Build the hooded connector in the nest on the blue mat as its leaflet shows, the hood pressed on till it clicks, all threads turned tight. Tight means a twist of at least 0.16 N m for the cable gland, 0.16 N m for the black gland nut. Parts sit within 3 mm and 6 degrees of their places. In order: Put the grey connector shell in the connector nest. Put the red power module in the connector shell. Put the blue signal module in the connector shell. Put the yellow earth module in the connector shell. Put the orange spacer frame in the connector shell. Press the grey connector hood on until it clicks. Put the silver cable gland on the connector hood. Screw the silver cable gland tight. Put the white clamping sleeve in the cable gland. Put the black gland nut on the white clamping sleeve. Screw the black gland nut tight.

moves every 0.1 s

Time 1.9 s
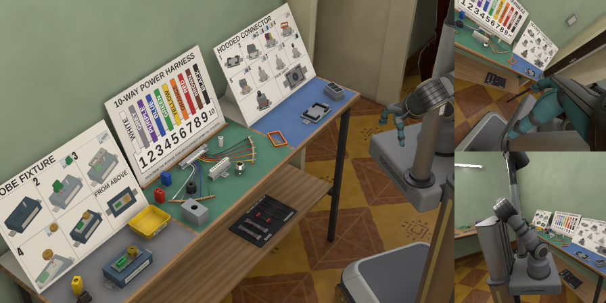C539 R609760596500600500465500594080t513490603i518589604m503590605e684713619

R500499501
B500503504
B500512513
R500500501 B499525527
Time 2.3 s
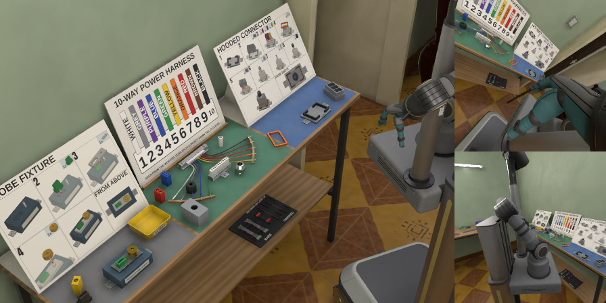C539 R607760594500600500463500593080t513490603i518589604m503590605e683713618

B498538541
B497548552
B496556561
B495562568
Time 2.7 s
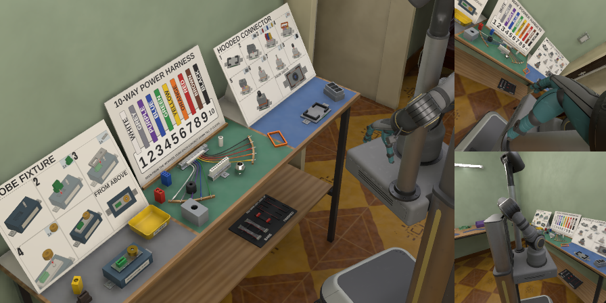C539 R595760575500600500449500586080t513490603i518589604m503590605e668714612

B495566573
B495567574
B495566572
B495562567
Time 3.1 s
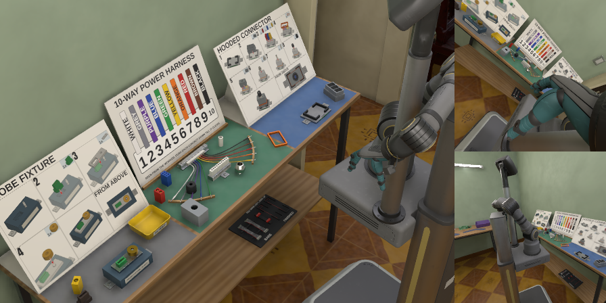C539 R584760548500600500432500573080t513490603i518589604m503590605e647714600

B495555560
B497546551
B498536539
B499524526
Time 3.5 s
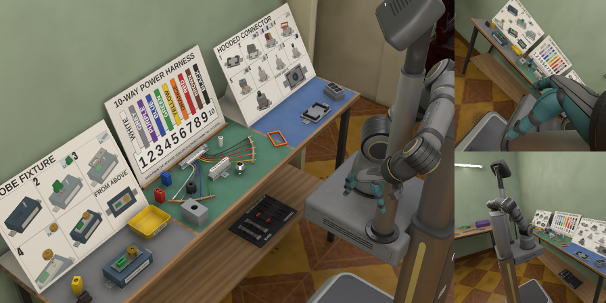C539 R580760529500600500423500563080t513490603i518589604m503590605e634714588

B500511512
hold
hold
hold
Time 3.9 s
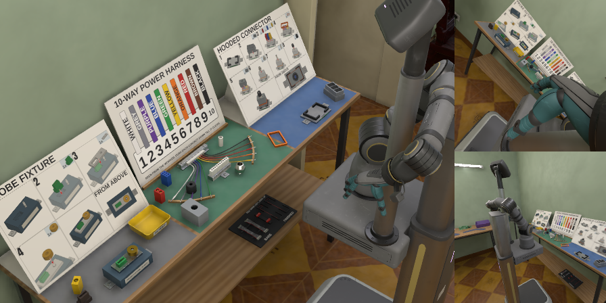C539 R580760528500600500422500562080t513490603i518589604m503590605e633714586

hold
R500501501
R500506502e500507500
R500511502e500512500
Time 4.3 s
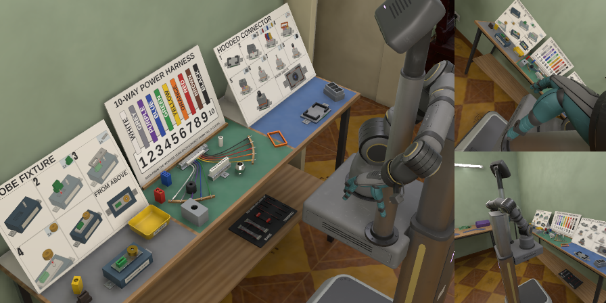C539 R580762528500600500422500563080t513490603i518589604m503590605e633714586

R500512502e500514500
hold
R500502501
hold
hold
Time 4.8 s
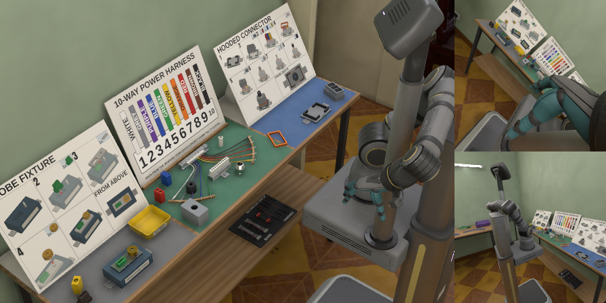C539 R580764528500600500422500563080t513490603i518589604m503590605e633717586

hold
R505491502502494500500
R512482502504488500500
R521470502506480501500
R528463503508475502500
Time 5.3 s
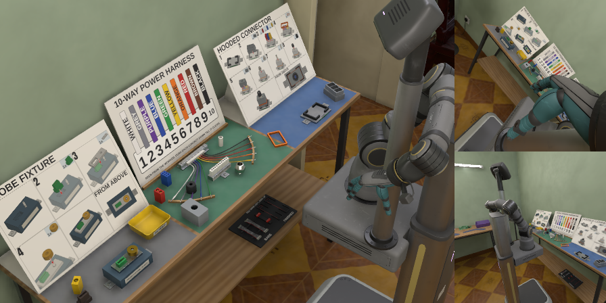C539 R582760528500600503417498555080t513490603i518589604m503590605e633717590

R535456504509470504500
R539452505509467505500
R541451506509466507500
R541451508508467509500
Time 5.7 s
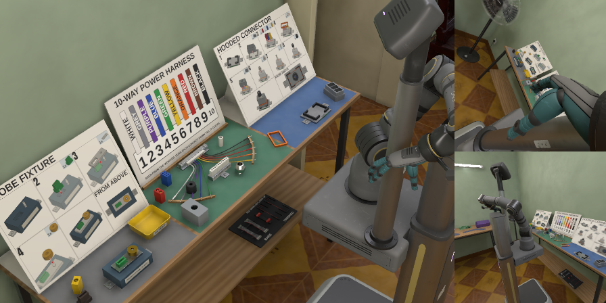C539 R596742530490599513402488515080t513490603i518589604m503590605e635717599

R542452510506468511500
R543452512504468513500
R544453515503469516500e501505529
R544454518501470518500
